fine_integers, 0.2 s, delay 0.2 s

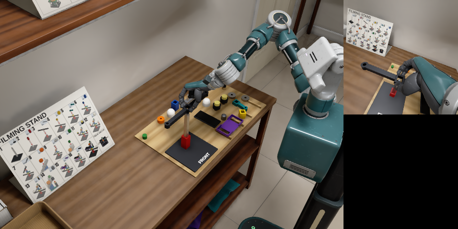R 504 11 255, 8 39 -92, 98 -18 1, 24, tips 15 27 124, 24 66 125, 6 66 125, -10 42 56, -22 41 51. Base. Camera 53 933 1179, 36 -63 -69, -87 -50 1
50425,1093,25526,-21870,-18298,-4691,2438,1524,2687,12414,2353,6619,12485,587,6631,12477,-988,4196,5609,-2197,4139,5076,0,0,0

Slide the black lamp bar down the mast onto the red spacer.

50443,1110,24515,-21874,-18299,-4694,977,1624,4287,11914,2265,5842,12286,548,5972,12229,-998,4215,5594,-2163,4141,5066,0,10,2
